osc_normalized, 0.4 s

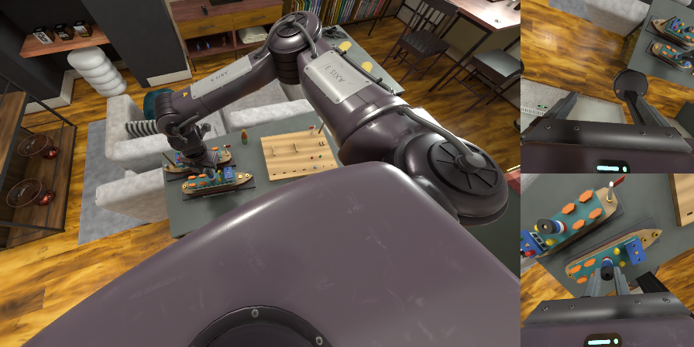R 449 -14 161, 0 -1 -100, -66 -75 1, 23. L 348 385 499, 0 0 -100, 0 -100 0, 110. Base. Head -31 65. Camera 108 -30 738, 36 -23 -90, -52 -85 0

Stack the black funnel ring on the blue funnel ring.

[-0.005, 0.003, -0.041, 0.017, 0.007, 0.000, 0.66, 0.000, 0.000, 0.000, 0.000, 0.000, 0.000, -1.00, 0.000, 0.000, 0.000, 0.000, 0.000]
